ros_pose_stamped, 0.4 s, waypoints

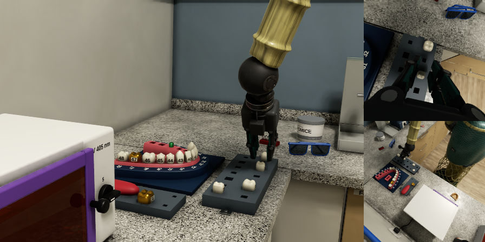R 639 -277 85, 18 -47 -86, -93 -37 0, 29. Base. Camera 117 578 380, 67 -71 -23, -72 -69 2
pose: {position: {x: 0.6392, y: -0.2775, z: 0.0847}, orientation: {x: 0.799, y: -0.541, z: 0.217, w: 0.150}}
gripper: {position: 0.0287}
base: {forward: 0.0000, left: 0.0000, turn_left: 0.000}

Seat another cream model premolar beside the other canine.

pose: {position: {x: 0.6398, y: -0.2771, z: 0.0562}, orientation: {x: 0.799, y: -0.541, z: 0.217, w: 0.150}}
